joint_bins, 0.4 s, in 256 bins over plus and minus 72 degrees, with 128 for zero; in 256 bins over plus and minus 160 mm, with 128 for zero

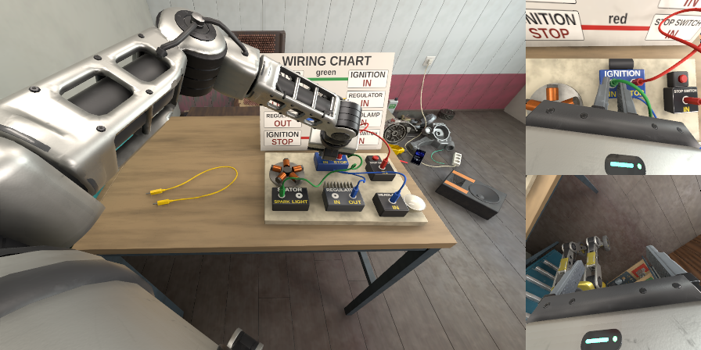R joints 157 82 -121 122 -62 115 -136, 280 -350 324, 0 0 -100, 0 -100 0, 110. L joints 98 14 -123 76 67 -57 91, 615 106 77, 54 14 -83, 25 -97 0, 15. Torso joints 398. Base. Head 29 46. Camera 111 39 472, 61 33 -72, 48 -88 0

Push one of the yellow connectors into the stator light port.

128 128 128 128 128 128 128 255 129 129 128 129 129 127 128 61 128 128 128 128 128 128
